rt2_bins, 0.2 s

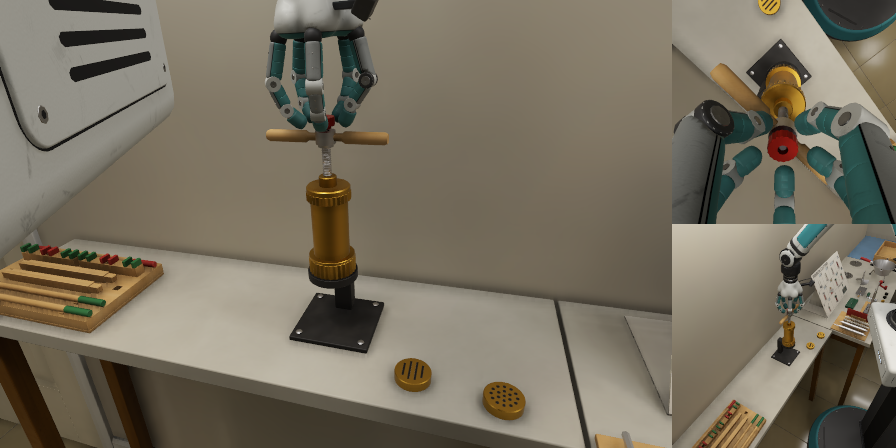R 478 -206 328, 0 0 -100, 50 87 0, 41, tips 0 -28 147, 26 -9 147, 17 23 147, -16 23 146, -26 -9 147. Base. Camera -67 -163 433, 90 -9 -42, -12 -99 -5

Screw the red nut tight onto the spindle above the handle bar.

0 128 128 128 128 128 208 189 128 128 128 128 128 128 128 128 128 128 128 128 128 128 128 128 128 128
